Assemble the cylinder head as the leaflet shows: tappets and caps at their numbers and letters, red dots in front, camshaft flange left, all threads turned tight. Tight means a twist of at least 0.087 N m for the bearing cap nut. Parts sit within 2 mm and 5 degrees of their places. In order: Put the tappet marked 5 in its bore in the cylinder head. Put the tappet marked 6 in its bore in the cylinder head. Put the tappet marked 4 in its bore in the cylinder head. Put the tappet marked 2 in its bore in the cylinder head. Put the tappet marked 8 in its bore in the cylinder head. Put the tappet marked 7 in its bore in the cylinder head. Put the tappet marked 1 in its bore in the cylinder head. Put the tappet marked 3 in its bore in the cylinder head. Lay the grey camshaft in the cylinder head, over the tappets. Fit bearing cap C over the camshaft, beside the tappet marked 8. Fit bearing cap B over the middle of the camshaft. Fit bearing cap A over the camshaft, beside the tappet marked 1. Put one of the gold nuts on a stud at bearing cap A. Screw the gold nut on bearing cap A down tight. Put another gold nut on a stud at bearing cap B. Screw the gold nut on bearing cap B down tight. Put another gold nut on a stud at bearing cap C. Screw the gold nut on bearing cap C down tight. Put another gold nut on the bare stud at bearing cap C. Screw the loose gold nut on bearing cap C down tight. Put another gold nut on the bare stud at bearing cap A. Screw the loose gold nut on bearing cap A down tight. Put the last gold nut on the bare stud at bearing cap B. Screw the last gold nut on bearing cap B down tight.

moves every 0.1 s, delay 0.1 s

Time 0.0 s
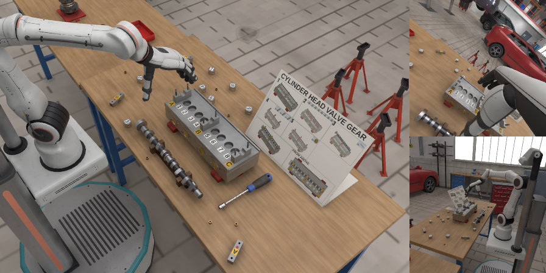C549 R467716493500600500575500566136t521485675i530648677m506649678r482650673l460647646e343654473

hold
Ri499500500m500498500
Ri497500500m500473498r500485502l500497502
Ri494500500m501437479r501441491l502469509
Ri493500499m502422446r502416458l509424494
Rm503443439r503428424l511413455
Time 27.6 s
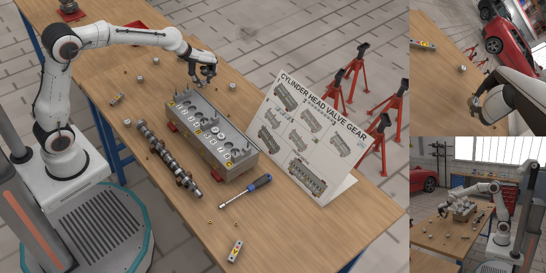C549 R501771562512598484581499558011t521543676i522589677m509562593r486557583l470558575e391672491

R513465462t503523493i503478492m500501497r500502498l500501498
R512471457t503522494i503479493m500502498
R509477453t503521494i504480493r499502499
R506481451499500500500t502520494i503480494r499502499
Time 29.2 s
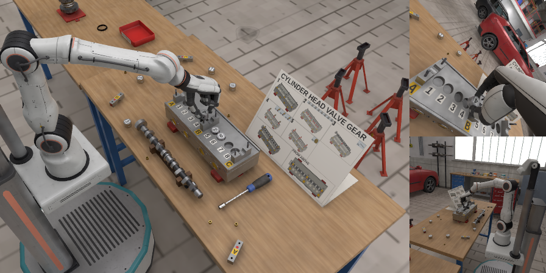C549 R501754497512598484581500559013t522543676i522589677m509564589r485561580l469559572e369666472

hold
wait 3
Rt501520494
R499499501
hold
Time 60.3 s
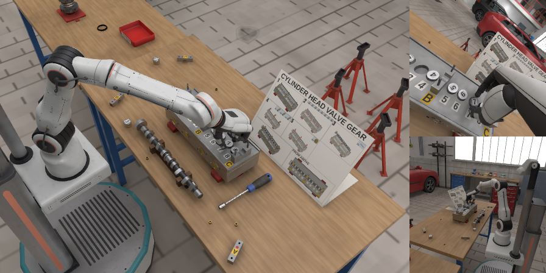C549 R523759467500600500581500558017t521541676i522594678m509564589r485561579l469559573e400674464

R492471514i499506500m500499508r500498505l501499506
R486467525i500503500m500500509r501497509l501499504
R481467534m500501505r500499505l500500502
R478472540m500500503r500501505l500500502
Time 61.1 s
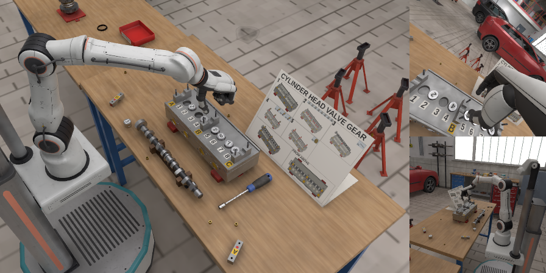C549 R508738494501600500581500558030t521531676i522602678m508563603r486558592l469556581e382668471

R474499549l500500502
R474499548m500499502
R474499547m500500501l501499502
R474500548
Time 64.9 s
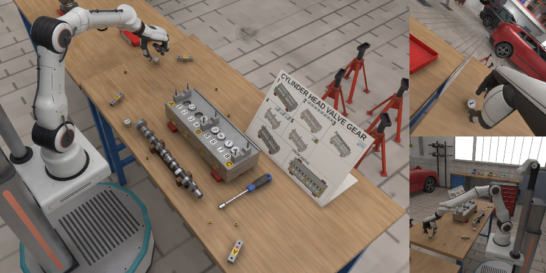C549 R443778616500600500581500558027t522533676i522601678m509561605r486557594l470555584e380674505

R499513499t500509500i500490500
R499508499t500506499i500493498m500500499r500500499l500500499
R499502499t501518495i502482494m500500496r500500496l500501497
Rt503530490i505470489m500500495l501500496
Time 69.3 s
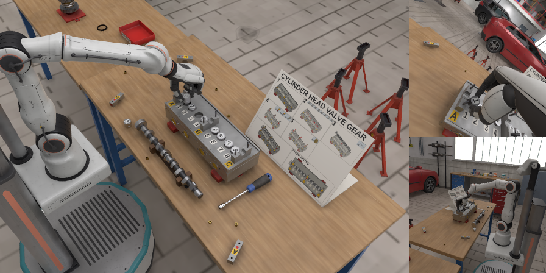C549 R483755521500600500581500558012t523543676i522590678m509564589r486561580l469559572e362666471

R500502500
R500508499
R499512499
R499510499
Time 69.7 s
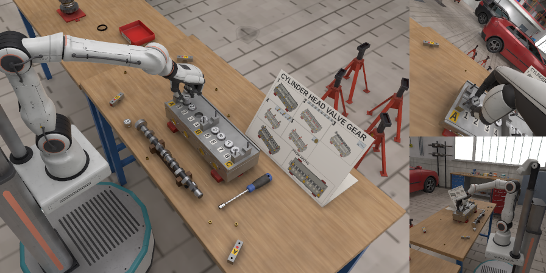C549 R483756521500600500581500558012t520543676i522590678m509564589r486561580l469559572e363666471

R500506500t502517495i503482495
hold
R500501499
hold
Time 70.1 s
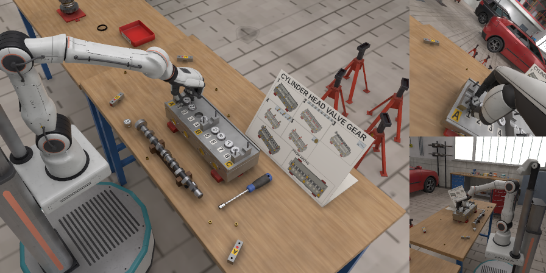C549 R483760521500600500581500558012t520543676i522590678m509564589r486561580l469559572e364666472

hold
Rt501508498i501491498
Rt500499500i500499500
Ri500501500
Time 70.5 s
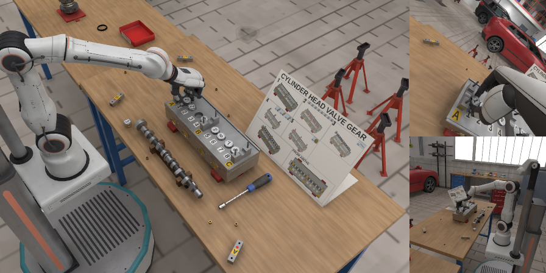C549 R483760521500600500581500558013t521543676i522591678m509564589r486561580l469559572e364666472

Rt500499500i500502500
Rt500499500i500502500
Ri500502500
Rt500498500
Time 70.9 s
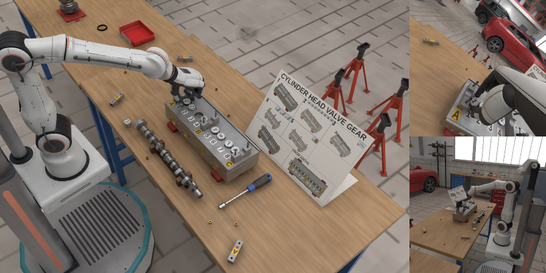C549 R483760521500600500581500558016t520541676i522593678m509564589r486561580l469559572e364666472

Rt500499500
R500495500t500495500i500506500m500499502r500499502l500499502
R500486500t501492500i500511500m500500503r500500505l501497504
R499473501t501492500i500508500m500497511r500497508l501497508
R498462501500501500500m500498512r500499504l501499505
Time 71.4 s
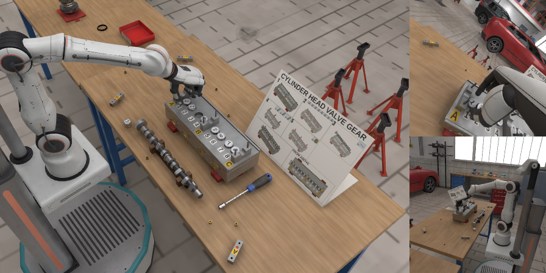C549 R483756521500600500581500558026t521535676i522601678m509563591r486561583l469557575e363666471

R494458504500504500500m500499511r500496506l500500503
R489463509500509501500i499499500m500501506r500497505l500500502
R484475513500512501500r500499506l500500502
R481489515500514500500m500500502r500500503l501500502
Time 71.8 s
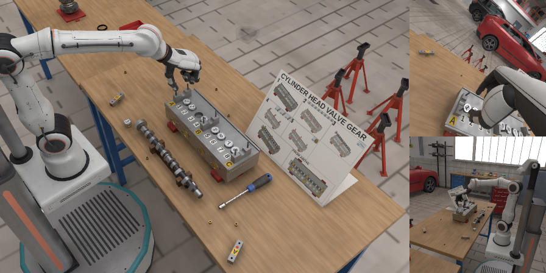C549 R480739524500600501587500550029t521531676i521603678m509562604r486556591l469556581e357667469

R480498515499516500500r500501502l501500502
R479502515499517501500l501500502
R479505513500517500500l500500502
R478509512500518500500l500499502
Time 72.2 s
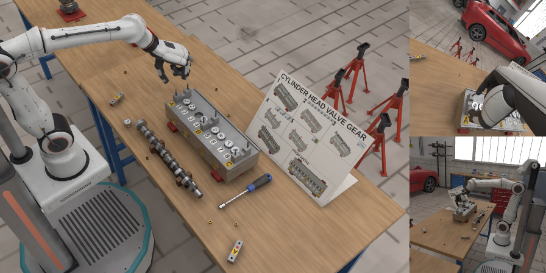C549 R471738530500600500596500527029t521531676i521602678m509561605r486557593l470556583e352668465

R478511510500518501500
R479512508500517501500
R479512507499518501500
R479513505499518501500
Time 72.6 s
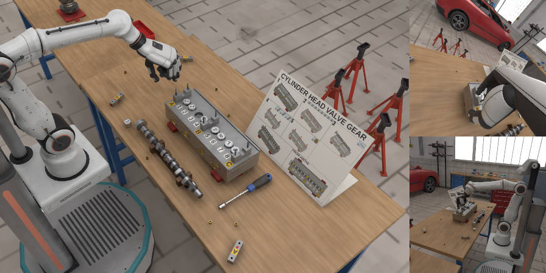C549 R461743534501600501600499499029t521531676i521602678m509561605r486557593l470555585e351668460

R479514503500518501500
R479514501500518501500
R479513500499517502500
R479514498499518502500
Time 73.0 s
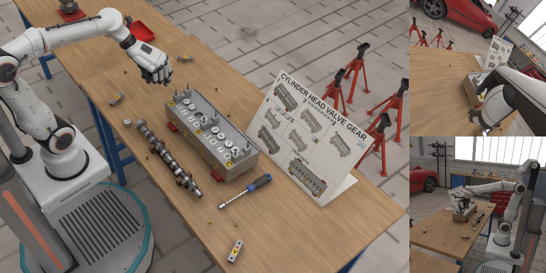C549 R452749535502600501596499471029t521531676i521602678m509561605r486557593l470555585e355668459

R480514496499518502500
R480514495499518502500
R480513493499518502500
R479514491500518502500
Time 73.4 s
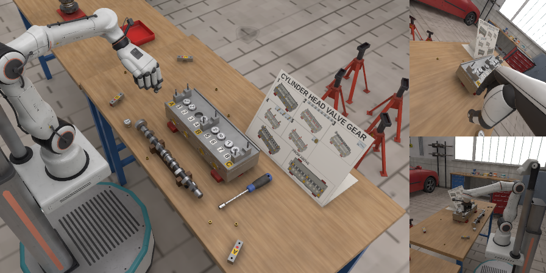C549 R443754534501600501584499446029t521531676i521602678m509561605r486557593l470555585e358667461

R480514489500518502500
R480514487499518502500
R480514486499518502500
R480514484500518502500
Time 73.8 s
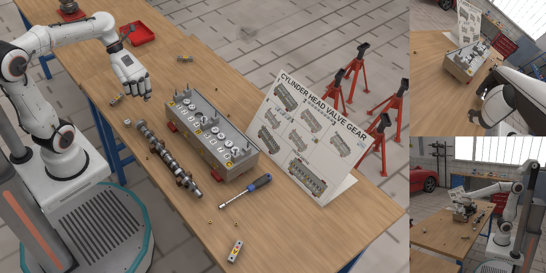C549 R435760529502600501566499425029t521531676i521602678m509561605r486557593l470555585e360667463

R480514482500518502500
R480513480499519502500
R481516480499518502500
R483521480500516502500
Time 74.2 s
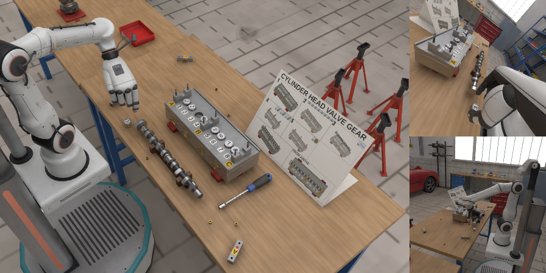C549 R426766521501600501543500410029t521531676i521602678m509561605r486557593l470555585e360667463

R486524483500513502500
R492522489499508501500
R497516495499504501500
R499507498
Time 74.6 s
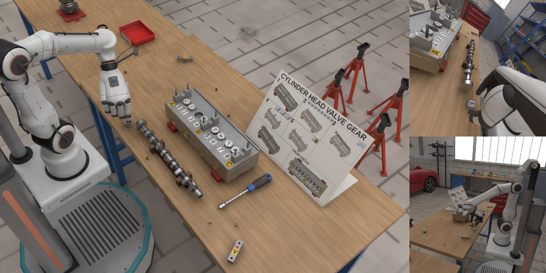C549 R421775515501600500528500404029t521531676i521602678m509561605r486557593l470555585e361667464

hold
hold
R499506499t500504500i500494500
R499513499t500510500i500489500
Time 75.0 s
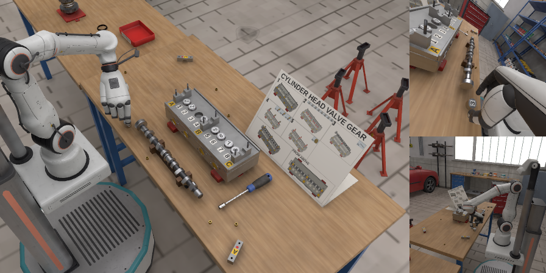C549 R421777515500600500527500404029t521531676i521602678m509561605r486557593l470555585e361667465

R499515499t500510501i500488500
R499513499t500509501i500494500
R500507499t500502500i500499500
Rt501503499i501495499
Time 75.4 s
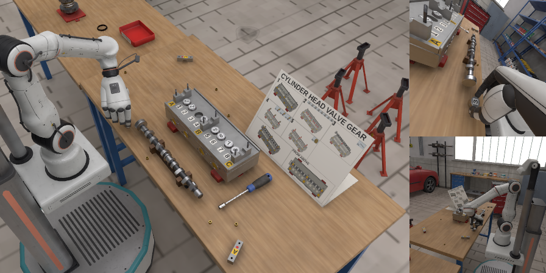C549 R421783515500600500527500404014t521541677i521592678m509561605r486557593l470555585e363666468

Rt501511496i502485496m500500496r500500497l501501497
Rt502519494i503477493r500500496l501501496
R500498500t501520494m500500495r500500496
R500490500t501520494m500500495r500500496l501501496
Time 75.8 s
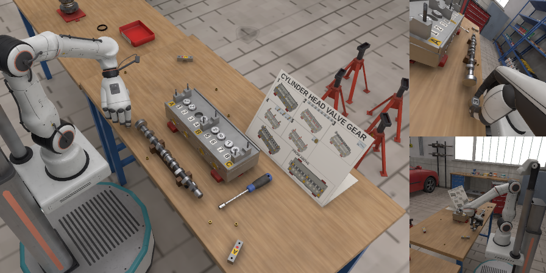C549 R421783515500600500527500404012t522542676i522589678m509562602r486557590l470556581e363666468

R502481501500499500500r499500496
R509470505500495500500i503481494m500500496r499500496l501501497
R517463510500490500500t501518495m500500496r500501496l500501497
R523466513500486500500i503482494m500500496r500501496l500501497
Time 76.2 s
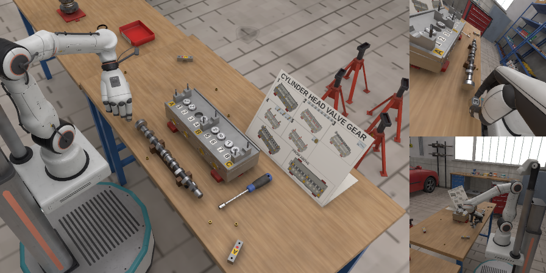C549 R423773516500600500532500405012t522542676i522589678m509562597r486557586l470557578e361667465

R528472515500483500500t501517496i503482495m500500496r500501496l500501497
R530476515500482499500i503483495m500500496r499501497l500501497
R530476513500482499500t501516496m500501496r499501497
R529476511500482499500t501515496i502484495r500502498l500501498
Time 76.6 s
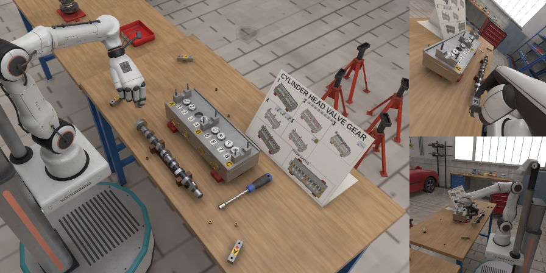C549 R435761523499600500555501417012t521542676i522589678m510562592r486558581l469559574e360667464

R529476509500482499500t501513497i502486496m500502498
R529476507500482499500i502487496r500502499
R529475505501481499500t501512497r499502499
R528476502501482498500t501512497i501488497
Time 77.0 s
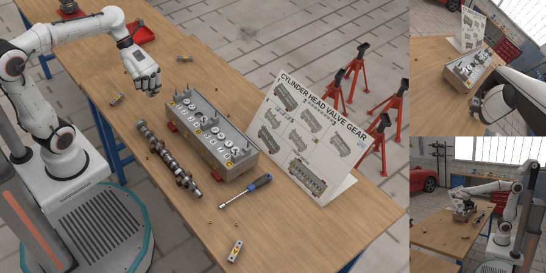C549 R448750527498600499576501435013t521542676i522589678m510564589r486560580l469559572e359667464

R527476500501482498500t501511497
R527476499501481499500t501512497
R527477496501482499500
R527481494501482498500t501510498i502489497
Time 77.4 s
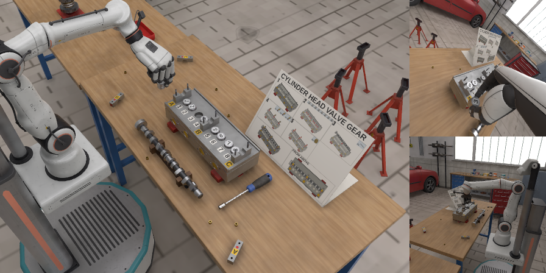C549 R460740527498600500591501460013t522542676i522589678m510564589r485561579l469559572e356667463

R526486492501482498500t501509498i502490497
R526493490501482498500
R526498488501482499500t501509498i501491498
R525502486501482499500t501510497i501490497
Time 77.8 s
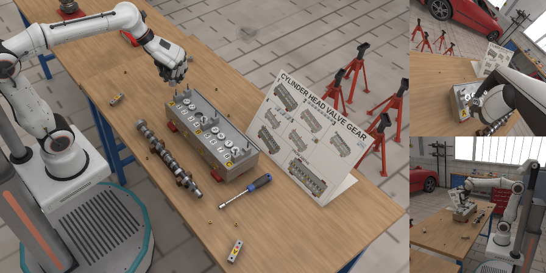C549 R472735523499600499599501487014t522541677i522589678m510564589r485561579l469559572e354667464

R525506484501482498500t501511497i501489497
R525512482501482498500
R525517480501483499500t501512497i502488497
R524519478501483499500t501514497i502487496
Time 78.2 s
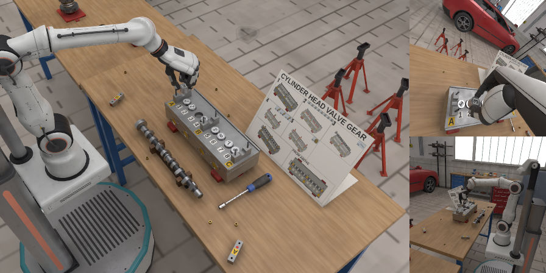C549 R483739516499600499599502515014t522542676i522589678m510564589r485561579l469559572e356667468

R522519478502484498500
R520521478502486498500
R517524479501488499500t501513497
R511524486500492499500
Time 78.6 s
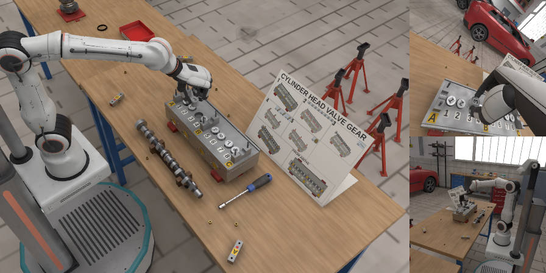C549 R493748507499600500592501538013t522542676i522589678m510564589r485561579l469559572e363666472

R505520493500496499500
R500511498
R499503499
hold
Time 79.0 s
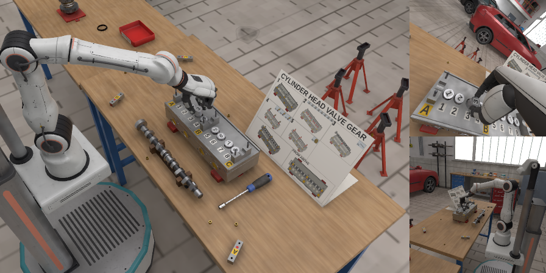C549 R495755504500600500590500544013t522542677i522589678m510564589r485561579l469559572e368666472

hold
R500505501t500512497i502488497
R501510502
R501511501
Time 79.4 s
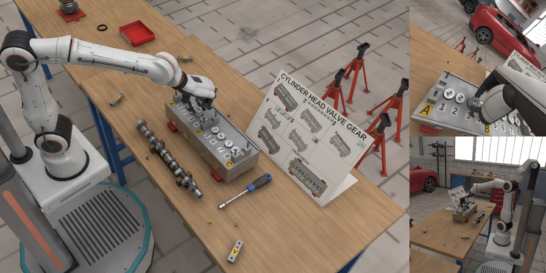C549 R495757505500600500590500544013t522542676i522589678m510564589r485561579l469559572e368666472

R500508500
R499504500t501511497
Rt501510497i502489497
hold
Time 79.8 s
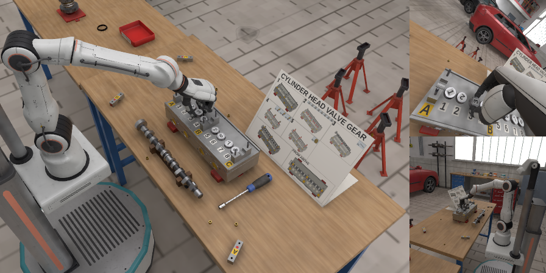C549 R495760505500600500590500544014t521542676i522589678m510564589r485561579l469559572e370666473

Ri501489497
Rt501508498i501491498
Rt500503499i500497499
Rt500499500i500501500
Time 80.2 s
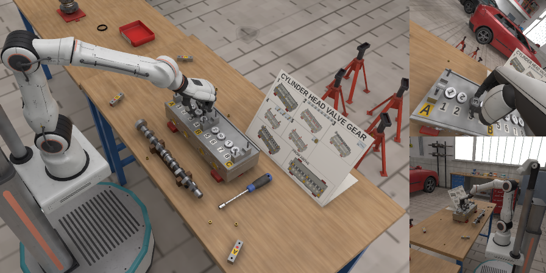C549 R495760505500600500590500544014t522542676i522589678m510564589r485561579l469559572e369666473

Rt500499500i500501500
Rt500498500i500502500
Ri500502500
Ri500502500
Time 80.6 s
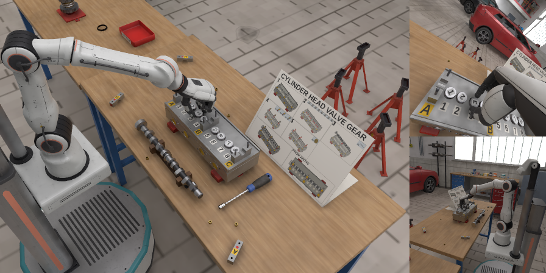C549 R495760505500600500590500544017t521539676i522591678m510564589r485561579l469559572e369666473

Ri500502500
Ri500503500
R500496499
R500492499r501500500l499500500
R500489500i500501500m500498506r501498505l500498504
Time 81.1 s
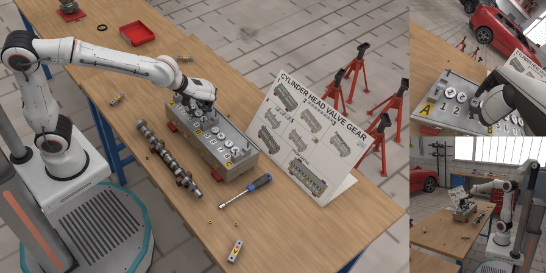C549 R495759505500600500590500544019t521539676i522594678m510564589r485561579l469559572e369666473

R499490500m500497510
R499494500m499497511r500497510l501497508
Ri499500500m499500507r499499506l501499505
Rm499501506r499500505l501500505
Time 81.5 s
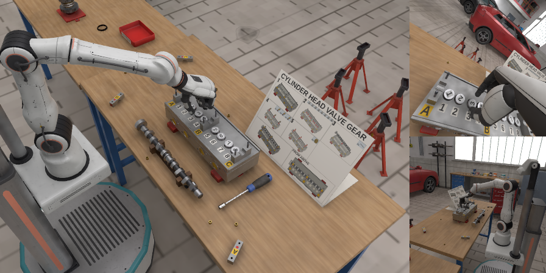C549 R495756505500600500590500544018t521539676i522595678m509561599r486558587l469556578e368666472

Rm500500503r500500503l501500502
Rl501500502
Rt500494502i500507502m500500507
Rt500478504i500525504m499502528r500500501l501499502
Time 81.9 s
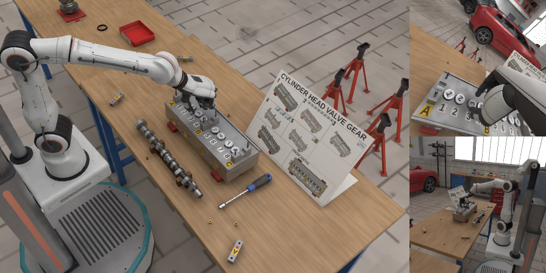C549 R495756505500600500590500544018t521539676i521596678m509561603r486558591l470556582e368666472

Rt500464503i508541502m498539564r500500501
Rt500454497i511541497m498572566r500499502l500499502
Rt500466495i510528495m500581543
Ri506514496m502548511
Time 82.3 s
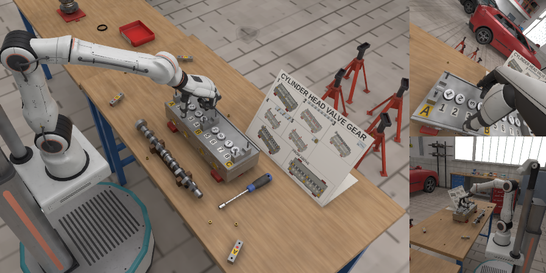C549 R495756505500600500590500544106t521496678i530638680m507611674r486557593l470555584e368666472

Rm502524500
hold
hold
hold
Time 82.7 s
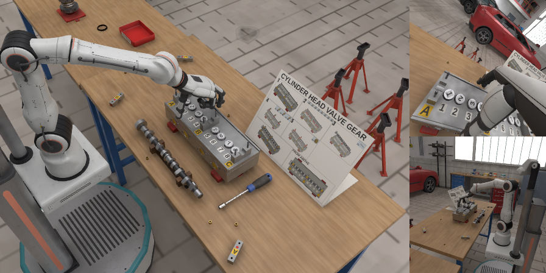C549 R495756505500600500590500544136t521485675i533645678m509648678r486557593l469555584e368666472

R498497498t500505502i500501500m500499500
R497494496500499500500t500511502i500496500m500493500
R494491493500498500500t500516501i500490500m500488500
R491491490500497500500t500511500i500490500m500488500
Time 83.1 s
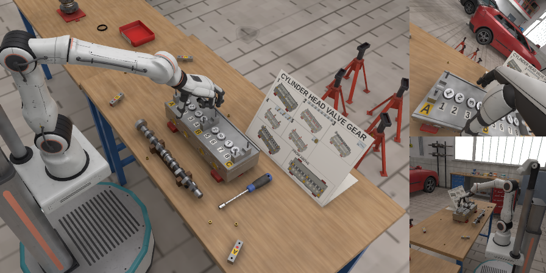C549 R494754504500600500590500545131t521491677i533642679m509645678r486557594l469555584e367666472

R486493485500495500500i500490499m500488500
R483495481501493501500i500490499m500488500
R481497479500493501500t500501498i500489500m500488500
R481500478500493501500t500508500i501488500m500488500
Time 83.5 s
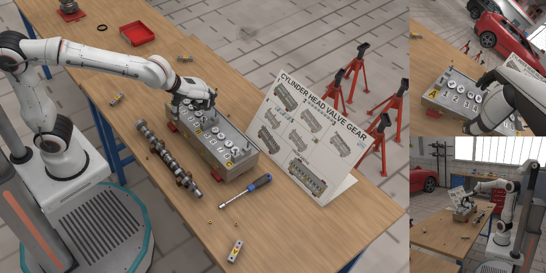C549 R488751497501600501585499552106t521500677i533628678m509628678r486557594l470555584e362666472

R480501478500492501500t500512500i501487500m500488500
R480501477500492501500t500511500i500488500m500488500
R480502477500493501500t500510500i500488500m500488500
R480504477500493501500t500510500i500495500m500495500
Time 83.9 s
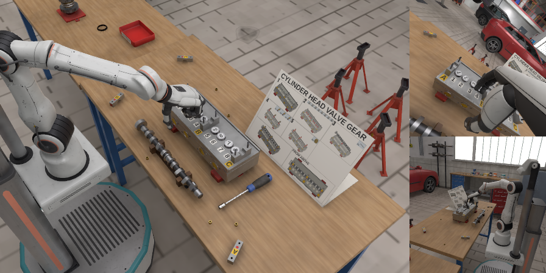C549 R479752487501600501579499562079t521512677i534612678m509613678r486557594l470555584e356667473

R480505478499492501500t500510500i500496500m500495500
R481507478499492502500t500510500
R482511480499493502500t501506499i499494499m500494499r500500499l501500499
R484516482500494502500t501500500i500499500m500499500r499500500l501500500
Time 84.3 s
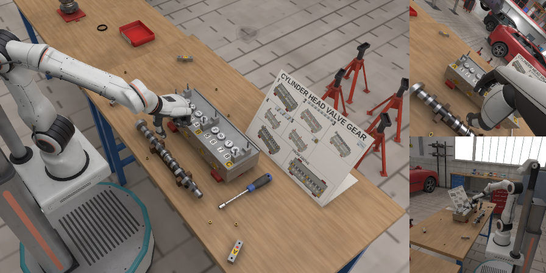C549 R471754477501600501571499570061t521524677i534607678m509607678r486557593l470555584e353667475

R486520485500495502500t500501500i500499500m500499500
R489521488499496501500t500513499i500495500m500495499r500501498l500501498
R493520492499497501500t499502500i500501500m500501500r500500501l500500501
R495517494r500500501l500500501
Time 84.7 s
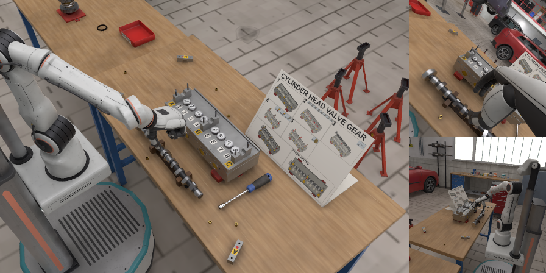C549 R465763471501600501566499575050t522531676i533602678m509603677r486557592l470556583e355667476

R497513496500499501500t500494501
R497508498t500498500
R498504499
hold
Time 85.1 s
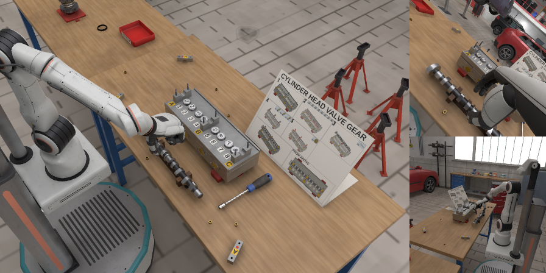C549 R464768469500600501565499576058t521527677i534606678m509606678r486557594l470555585e357667475

R500500500
hold
R500501500
R500508500
R500516500t500503500i500498500m500498500
R500520500t500505500i500496500m500495500
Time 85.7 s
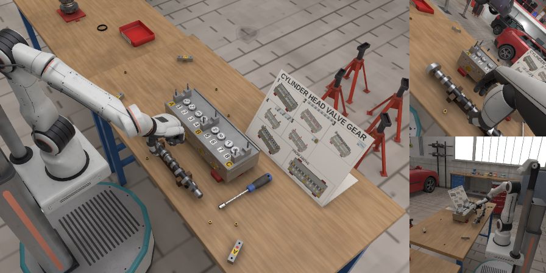C549 R464770469500600501565500576058t521527676i534606678m509606678r486557594l470555585e358667475

R500522500i500496500
R500521500t500504500i500496500m500496500
R500517500t500501500i500499500m500499500
R499510500t501509498i500496499m500496499r500500497l501501498
